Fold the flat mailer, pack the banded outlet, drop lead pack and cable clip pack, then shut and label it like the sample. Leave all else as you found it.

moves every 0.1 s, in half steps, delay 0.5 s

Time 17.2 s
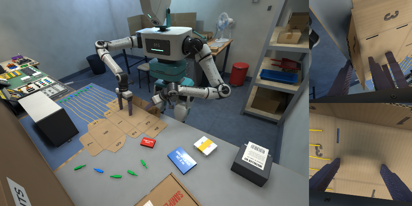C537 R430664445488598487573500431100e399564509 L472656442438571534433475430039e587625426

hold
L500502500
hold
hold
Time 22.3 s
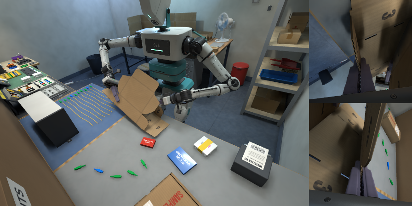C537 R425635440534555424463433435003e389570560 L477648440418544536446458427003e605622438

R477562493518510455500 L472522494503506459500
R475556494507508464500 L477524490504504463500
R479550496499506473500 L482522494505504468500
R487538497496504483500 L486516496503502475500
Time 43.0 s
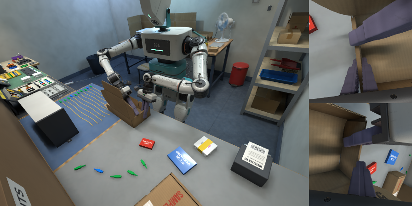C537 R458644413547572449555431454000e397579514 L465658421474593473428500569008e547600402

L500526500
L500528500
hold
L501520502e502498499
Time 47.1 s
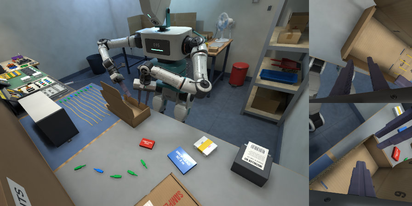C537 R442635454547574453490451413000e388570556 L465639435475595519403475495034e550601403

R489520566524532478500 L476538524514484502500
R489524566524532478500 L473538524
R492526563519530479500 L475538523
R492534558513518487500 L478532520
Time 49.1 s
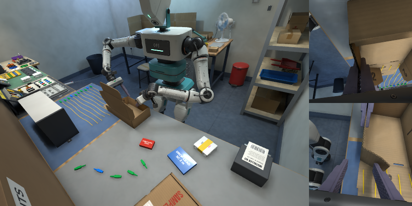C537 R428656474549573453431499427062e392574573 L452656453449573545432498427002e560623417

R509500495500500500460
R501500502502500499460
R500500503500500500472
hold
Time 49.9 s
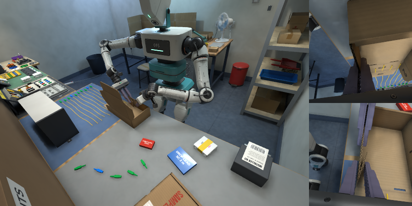C537 R440655464549573452431499428010e389574561 L452656453449573546431498428002e559623417

R501500502502498499540
R501500502500498500540
R500500500500498500524
hold
hold
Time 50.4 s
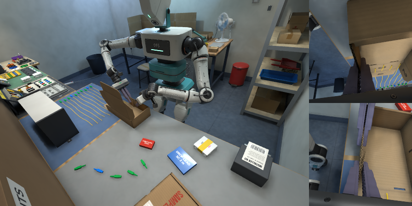C537 R440655464548573451430498428008e389574562 L452656453449573546431498427002e559623417

hold
R484500505
R455500518
R439500536
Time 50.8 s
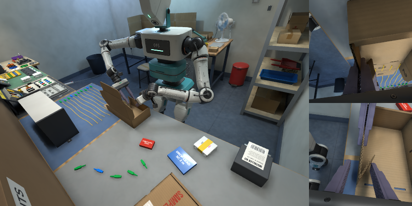C537 R440655464548573452431498428049e389574562 L452656453450573546431498428002e559623417

R443500551
R445500540499500498460
R438498512500500497460e503498510
R420496490502500493460e494500479
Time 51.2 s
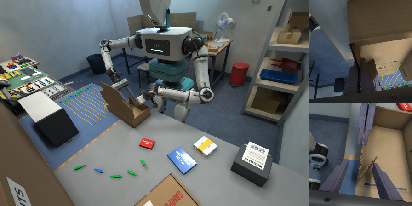C537 R439656464548573452431498427060e389574562 L452656453449573546431498427002e559623417

R402494481502500490460e490504465
R393498473502500490468e487508449
R395500462501500492500
R403502447501500494500
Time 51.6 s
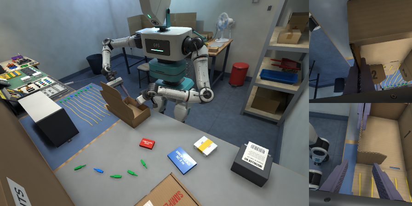C537 R426655473549573452431498427060e392574573 L452656453449573546431498427002e559623417

R416510434502502496500
R451514429
R503518436
R540514463497502500500
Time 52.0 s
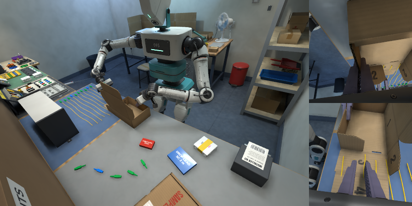C537 R406655470554570453431504427020e390575566 L452656453449573546431498427002e559623417

R558506499495502497500
R563500521492502493500
R566496518492500491500e500496541
R567492503492500491500
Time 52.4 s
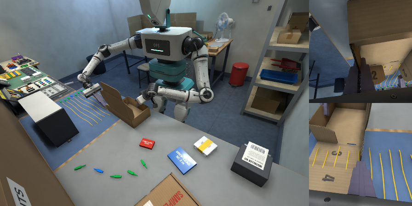C537 R389656456557568453432508427000e389581546 L452656453449573546431498427002e559623417

R566486486492500491500
R555486473491500489500
R541492462491500489500
R526500456491500492500
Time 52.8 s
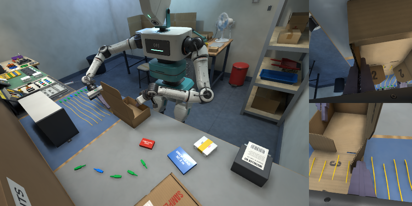C537 R400657454558565451431507428000e389582549 L452656453450573546431498428002e559623417

R514502453493500495500
R500502456496502495500
R490502459
R487502472
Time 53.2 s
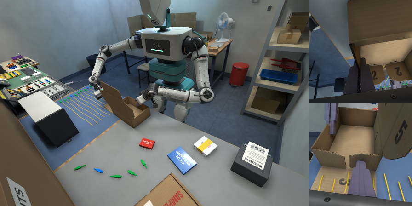C537 R414655451562557447431507428000e389583552 L452656453449573546431498427002e560623417

hold
R500500510
R509498539501500502500
R502498563505500506500
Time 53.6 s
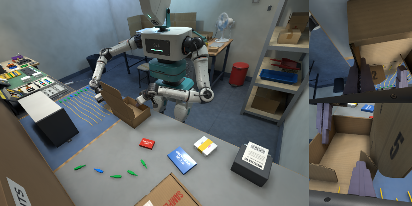C537 R417655442565552444431507428000e390587545 L452656453449573546432498427002e560623417

R482498576508500509500e492462560
R477498560509498508500e496466542
R487498528
hold
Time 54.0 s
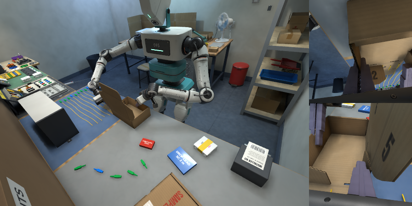C537 R416655439565551444431507428000e390588542 L452656453449573545432498427002e560623417

R500500500500500500500
hold
hold
R483492529497500500500
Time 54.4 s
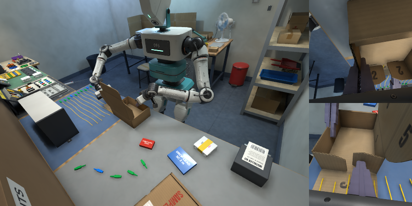C537 R414655453562557446431507428000e389582554 L452656453449573546431498427002e559623417

R464484560496500498540
R451476586494500499540
R445474598494500499540 L500498500
R449478608493500498540 L502494499505500503500
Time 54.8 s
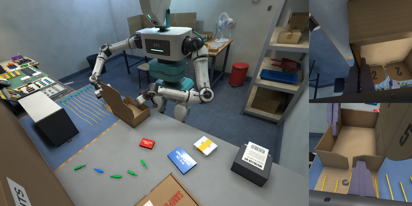C537 R414655454562558447431507428000e389582554 L452656453449573546431498428002e559623417

R454484612493500498540 L503486497509500508500
R465496610493498498540 L505480493513500513500
R482512599493498498540 L505474493515500516500
R513530554494500499540 L506478495514500517500
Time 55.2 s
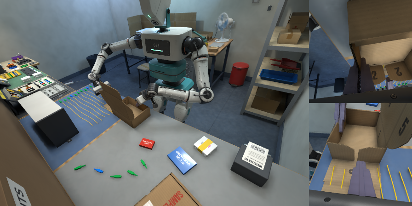C537 R407651465562556445431505428000e390580564 L452656453449573546431498427002e559623417

R541540503496500498531 L506482495511500514500
R558530464 L503488495506500508500
R561512445e492502483 L500496497
R560500444
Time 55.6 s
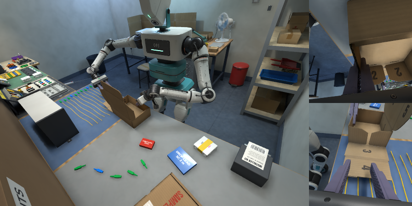C537 R397648489562553442431502428057e395577580 L453653453446567550431499427002e563623417

R555496448 L498502501
R538488464501500502500 L497508503495500494500
R519478482503500503500 L495516507488500489500
R511470488504500505500 L493520508486500486500
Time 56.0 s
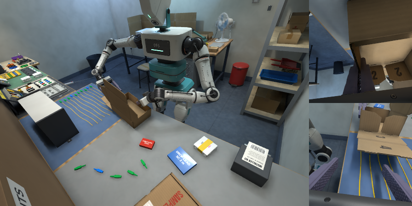C537 R404655493563550440431500428109e397578583 L454650451440557556431498427002e568624419

R514468486506500508500 L495522507486500486500
R522466477508500509500 L497522503489500486500
R529470472508502514505 L497518503490502488500
R530482473502510519500 L498512501492502491500
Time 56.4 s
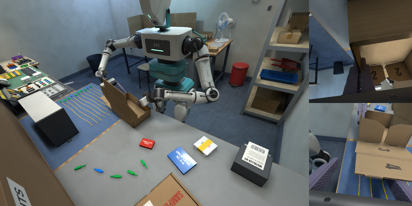C537 R415654482563550441431501427109e395578580 L454650451441559555431498427002e567624418

R530494473493520526500 L500504503
R528498475490524529500 L500500503
R524496476490520526491
R517498476492514522500
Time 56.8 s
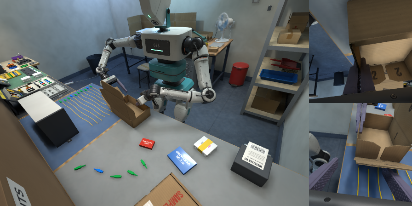C537 R418647479560557443431500428109e396575582 L452654453446569549432498427002e562623417

R508502478494512521500
R506504479495510519500
R508502478498506522489
R504500473498500532500
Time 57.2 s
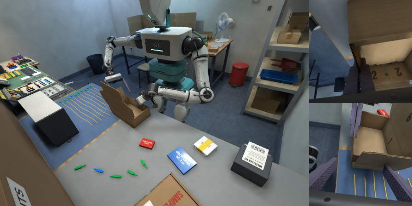C537 R425645473541565436423486437114e398573586 L452656453450573547431499427002e559623417

R500500472503494539495e477506446 L500500500498500501500
R503504475521482532500
R509508482540472524496
R512514490552468520500
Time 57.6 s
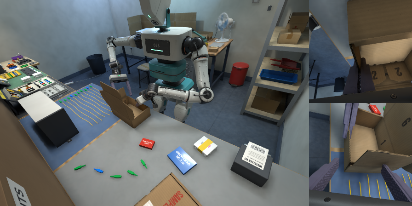C537 R427645468524566429421470446105e397573585 L452656453450573547431499427002e559623417

R512516496555468520495
R507518502559468516500
R506522508560468511515
R503524516545460508500e511482406
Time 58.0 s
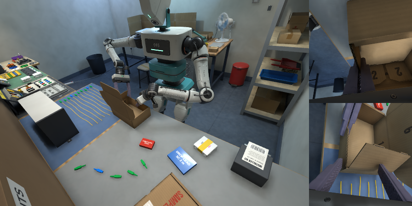C537 R428645463510574433433456440089e392574573 L452656453449573545432498426002e560623417

R494524525525448508500e507490458 Le493496495
R482528522513434510500e506500475
R471528505510420512466e506502472
R471528493504414525500e508500465
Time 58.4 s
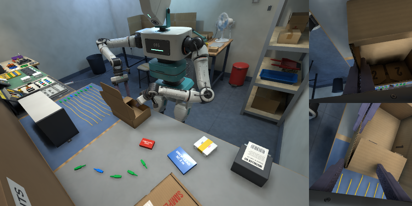C537 R430647462509595470455477414080e388567546 L452656452448573545433498426002e560623417

R476524486492412535460e507496474
R484524487486414540460
R487524490486422540460
R491520495488448536476
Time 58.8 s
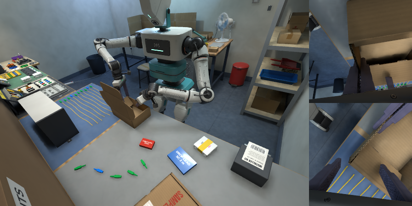C537 R429651464506600493491493401095e389564533 L452656453449573545432498427002e560622416

R494514499491480528460
R497508503495496517460
R491508508501502507490
R493510508504502505490
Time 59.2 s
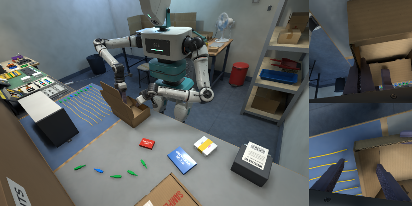C537 R424656461488598487555495416068e391564527 L452656454450573546431498428002e559622416

R497510505504500505491
R501508502501500502495
R497498500496500495484
R498496501490500490500 L500500500500500500500
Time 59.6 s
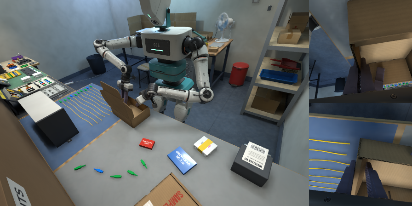C537 R424658460474593474573501432023e391565525 L452656454450573546431498428002e559622416

R498494501486500486500
R500492500485500484500
R502490499485500484500 L503506497
R502492499494498492500
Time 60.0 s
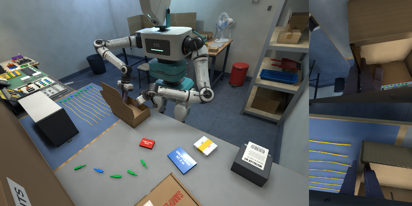C537 R423659460474593473573501431017e391566525 L452656453450573546431498428002e559622416

R500494497504498502500
R502496496507498505500
R502498499507498505500
hold
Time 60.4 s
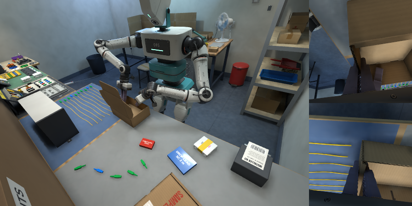C537 R423659461479592468572493431010e389567532 L452655454450574545431498428003e558622416

hold
R500498500500500500500
hold
hold
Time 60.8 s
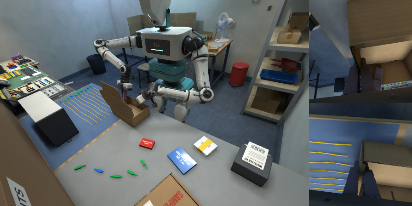C537 R423659461475592471572498431009e390566528 L452655453449572546431498428002e560622416

hold
hold
R488494489 L490498488
R476488473e502486496 L477494475
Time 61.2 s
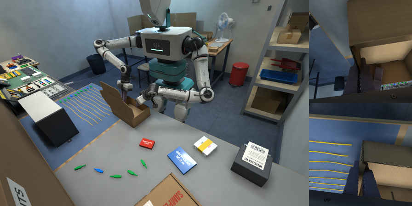C537 R423659461474593472572499431009e391566527 L452656453449572547431498428002e560622416

R464490462e504484492 L464494462
R459494456 L459500456
R455496454 L457502453
R455498454 L458504454
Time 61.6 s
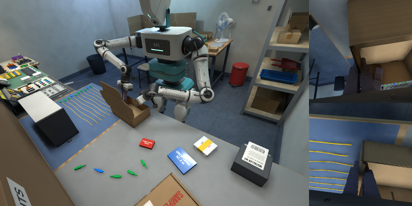C537 R423659460474593472572500431009e391566527 L452656453449572547431498428002e560622416

R463502460 L463508460
R471506470 L472512469
R485504484 L486510483
R496500495 L496506495
